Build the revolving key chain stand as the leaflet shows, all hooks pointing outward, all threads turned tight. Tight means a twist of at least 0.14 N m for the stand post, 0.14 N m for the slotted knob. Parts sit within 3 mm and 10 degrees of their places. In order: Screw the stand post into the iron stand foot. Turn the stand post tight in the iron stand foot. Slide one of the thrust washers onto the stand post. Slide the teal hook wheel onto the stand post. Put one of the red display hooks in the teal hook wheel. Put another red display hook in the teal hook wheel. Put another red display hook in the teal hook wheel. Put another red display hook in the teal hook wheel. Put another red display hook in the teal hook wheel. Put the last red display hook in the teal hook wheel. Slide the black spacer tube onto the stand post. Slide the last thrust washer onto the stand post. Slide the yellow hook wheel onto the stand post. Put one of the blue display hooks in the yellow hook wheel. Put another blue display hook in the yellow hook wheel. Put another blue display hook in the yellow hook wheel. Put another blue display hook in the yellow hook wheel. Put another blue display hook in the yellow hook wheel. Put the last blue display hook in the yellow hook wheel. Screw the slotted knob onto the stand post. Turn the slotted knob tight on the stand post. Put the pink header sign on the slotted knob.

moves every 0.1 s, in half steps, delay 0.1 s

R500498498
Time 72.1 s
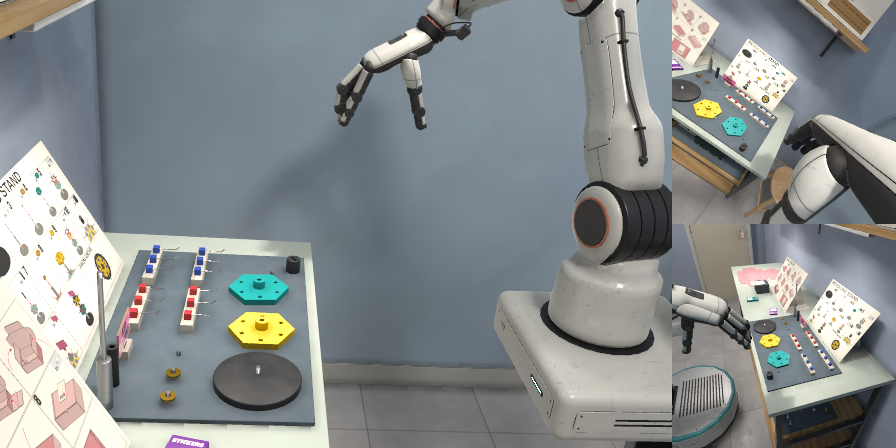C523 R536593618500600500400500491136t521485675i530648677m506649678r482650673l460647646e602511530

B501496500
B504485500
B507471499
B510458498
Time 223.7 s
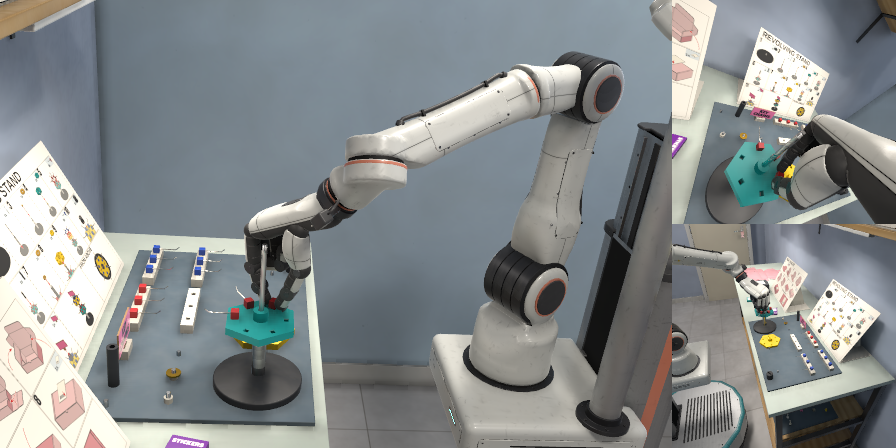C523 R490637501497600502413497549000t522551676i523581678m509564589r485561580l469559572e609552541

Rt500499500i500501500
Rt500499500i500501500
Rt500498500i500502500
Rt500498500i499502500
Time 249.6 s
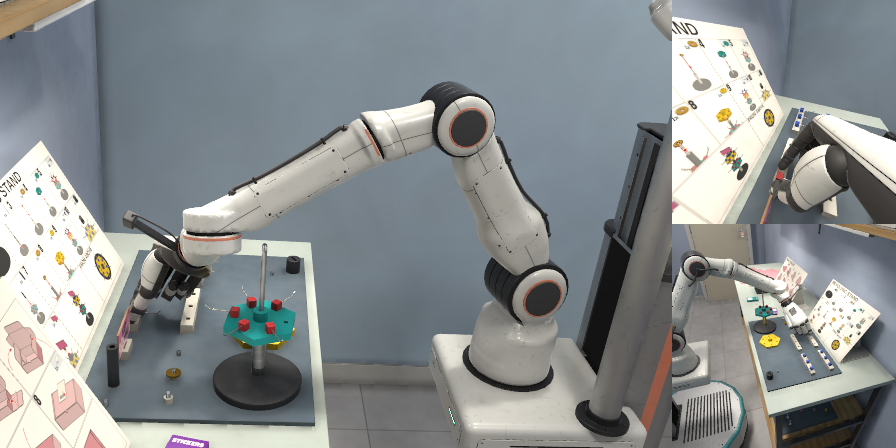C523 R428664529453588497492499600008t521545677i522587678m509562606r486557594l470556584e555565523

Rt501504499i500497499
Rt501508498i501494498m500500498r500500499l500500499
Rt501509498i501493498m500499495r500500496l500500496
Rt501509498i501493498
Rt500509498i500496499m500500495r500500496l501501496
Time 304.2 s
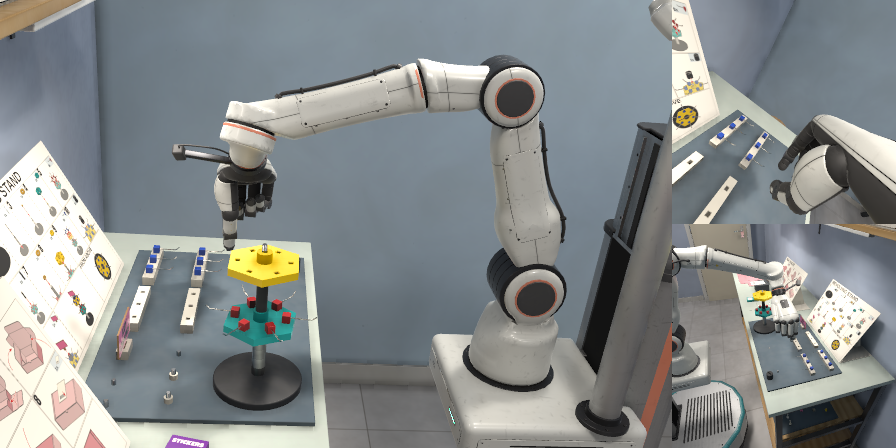C523 R463642563498600502487498599009t522545677i522587678m509562605r485557594l470555585e574556535

R456540537502504500500
R460542536502504500500
R470536526502504500500
R483528515
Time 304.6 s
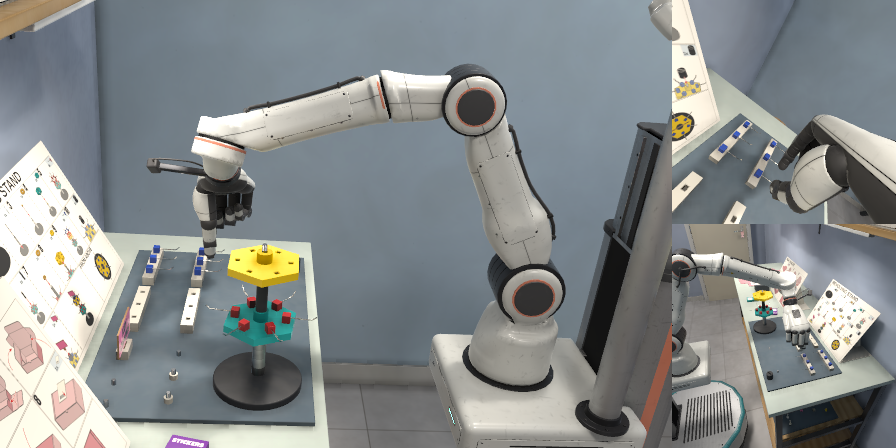C523 R453651572500600503490497600008t522545677i522587678m509562605r485557594l470555585e561561536

R494514506
hold
hold
hold
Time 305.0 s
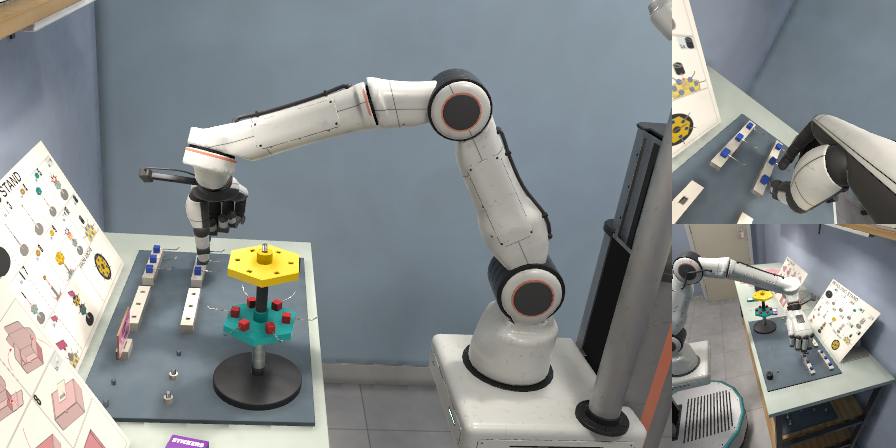C523 R451655574500600503492497600008t522545677i522587678m509562605r485557594l470555585e558563537

hold
hold
R502498498
hold
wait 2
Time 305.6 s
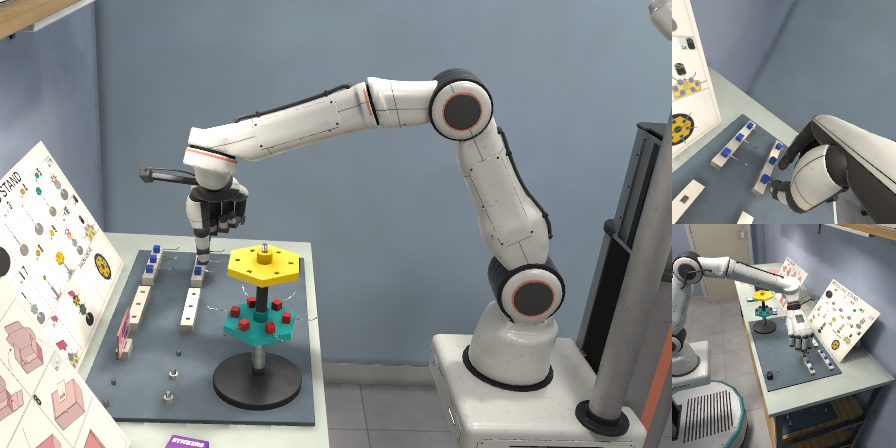C523 R451655573500600504491496600008t522545677i522587678m509562605r485557594l470555585e558563537

R494504500
R486512497
R486522497
R490526497
R496526500
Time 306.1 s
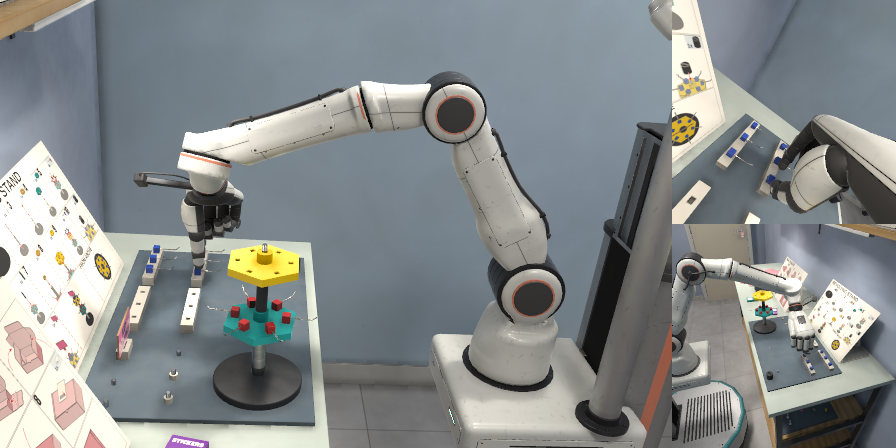C523 R449657573500600504491496600008t522545677i522587678m509562605r485557594l470555585e555564537

R500522500
R502518500
R502514500
R502508500
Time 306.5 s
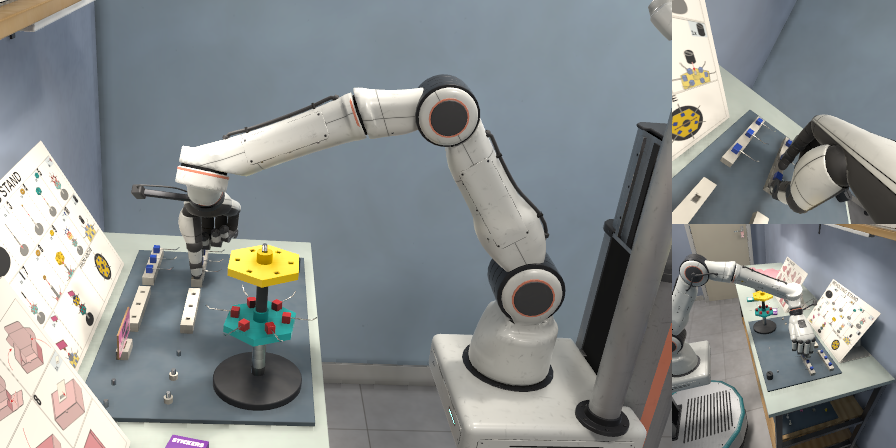C523 R447663573500600504492496600008t522545677i522587678m509562605r485557594l470555585e553566537

hold
hold
R502500500t500506500i500496501
R502496500
Rt500501500i500495500
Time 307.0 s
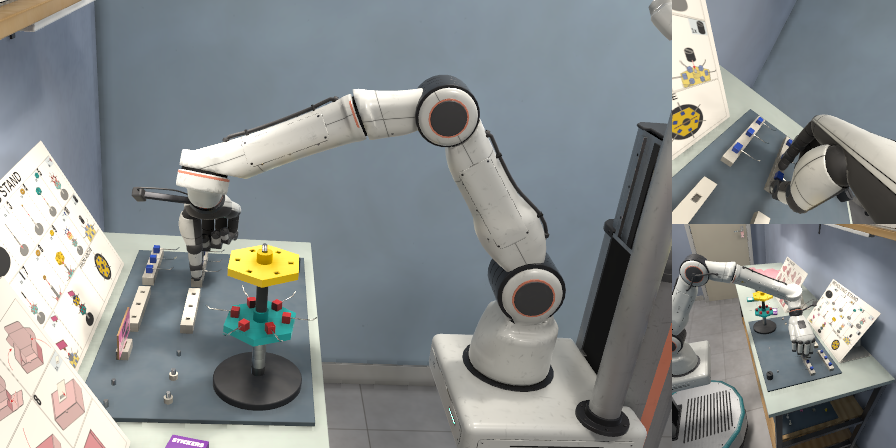C523 R447664573500600504492496600008t522545677i522587678m509562605r485557594l470555585e553566537

Ri501492499
Rt500507498i501493498
Rt500511497i501493497m500500496r500500497l500501497
Rt500512497i501494497m500499495r500500496l501500496
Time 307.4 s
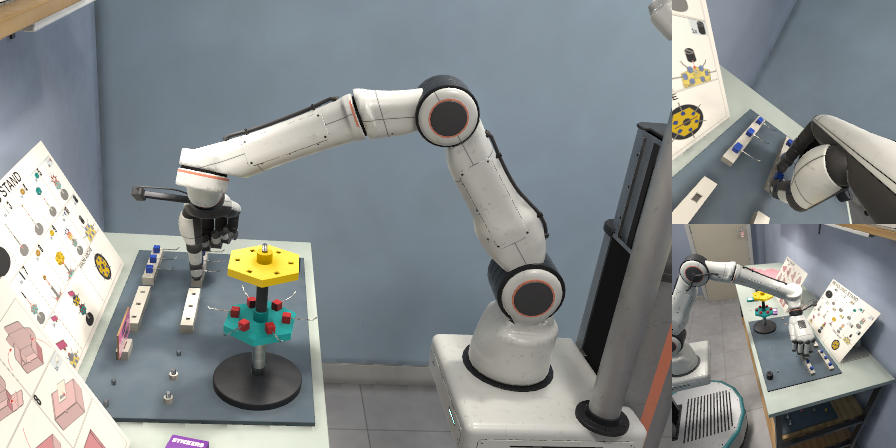C523 R447664573500600504492496600004t522546677i523580678m509562605r485557594l470555585e553566537

Rt500513497i501493498m500500495r500500496l501501496
Rm500500495r500500496l501501496
R502494504m500500496r500501496l501501496
R500492506m500500496r500501496
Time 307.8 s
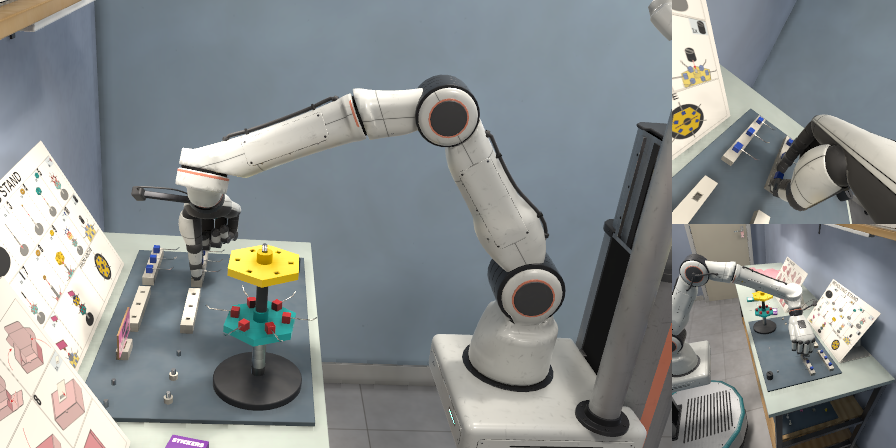C523 R448664572500600503492497600002t522547677i523579678m509562600r486557589l470556580e553566537

R500488504t501512497i501491497m500500496r500501496l500501497
R502480500t502510497m500500496r500501496l500501497
R508470495m500500496r500501496l500501497
R515462485m500500496r500501497l500501497
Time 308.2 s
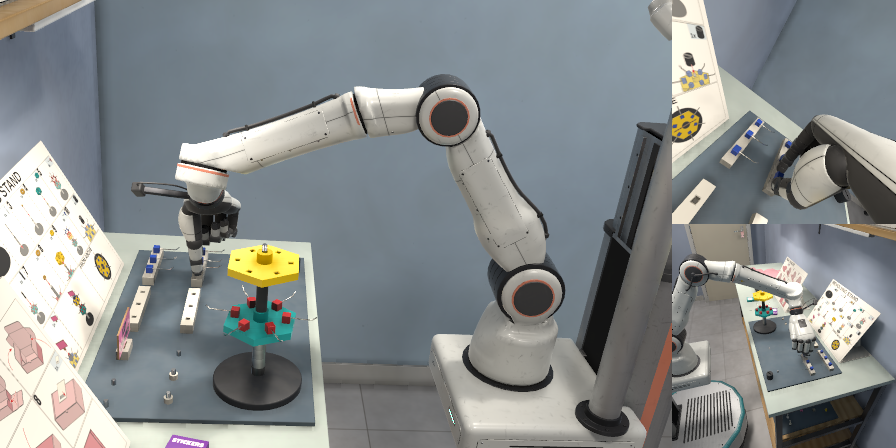C523 R447661573500600503491497600000t521550677i523579678m509562595r486558584l469558576e554565537

R530450466500502500500
R545438447m500501497r499502498l500501498
R554432433
R558434429
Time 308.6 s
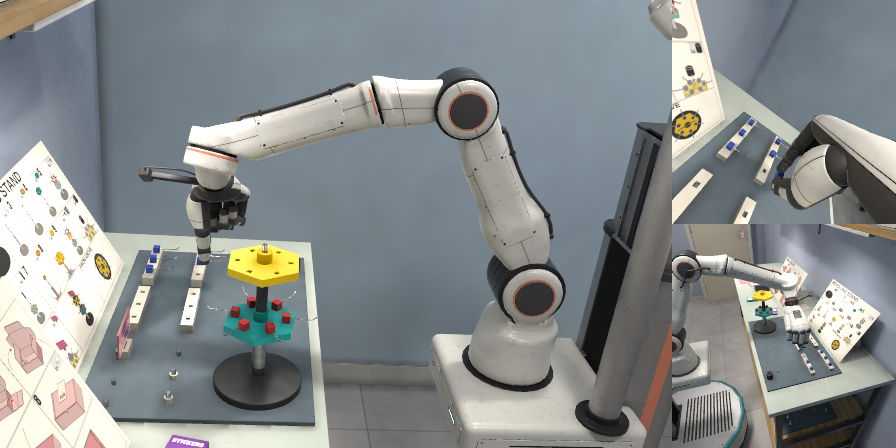C523 R453651566499600504492496600000t521550676i523579678m509563591r486559581l469559573e561561535

R561438428
R561438428
R563438426498502498500
R561440426
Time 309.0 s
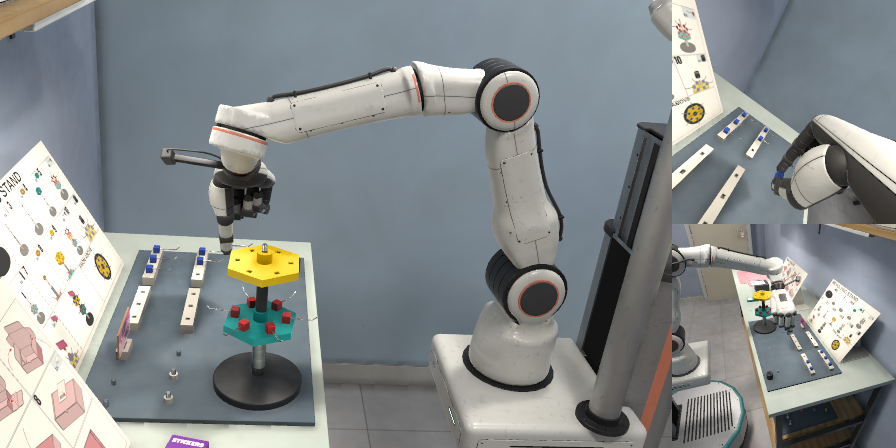C523 R466637550499600504492496600000t521550676i523579678m509564590r485560580l469559572e575556532

R561440426498502496500
R561440424
R559440423
R557440423
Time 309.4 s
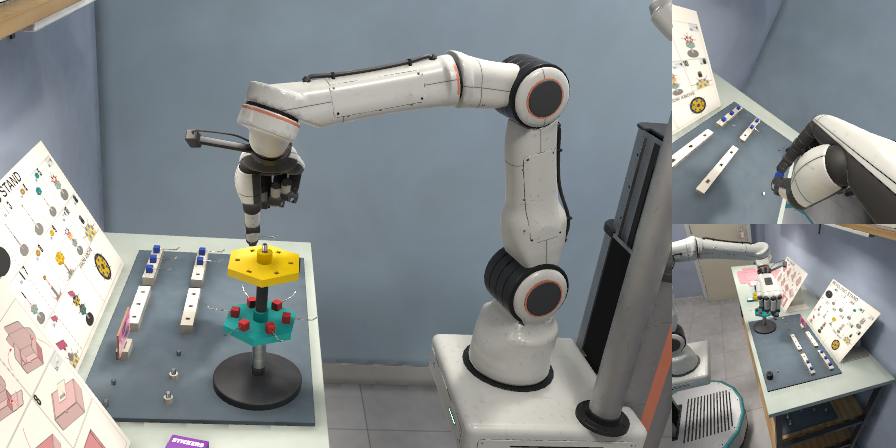C523 R477626536499600504494496600000t521550676i523579678m509564590r485560580l469559572e585553531

R555440423498502498500
R555440419
R549440417
R541444416
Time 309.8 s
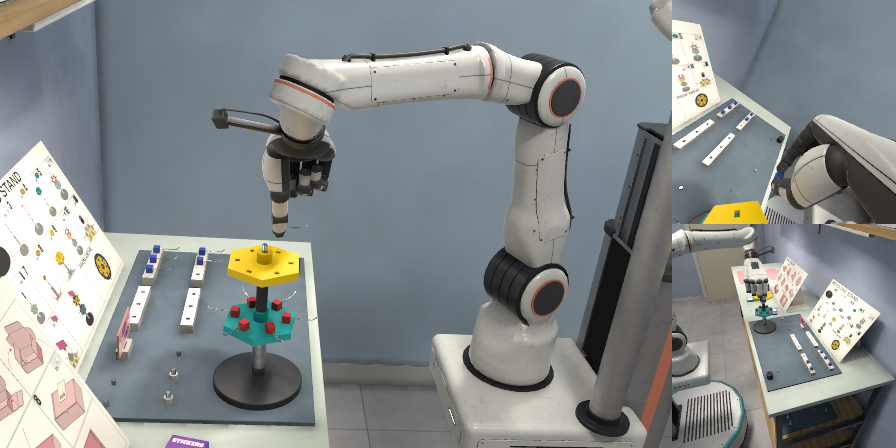C523 R491611517499600504495496600000t521550676i523579678m509564590r485560580l469559572e590553530

R525452415498502496500
R509466420
R498498436
R495526452
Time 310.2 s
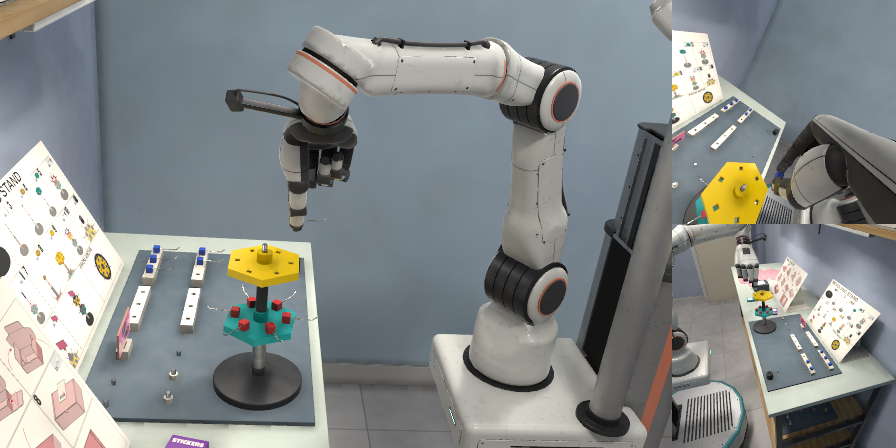C523 R496601500499600504496496600000t521550676i523579678m509564590r485560580l469559572e586554525

R495538476
R498532492498500500500
R502518500
hold
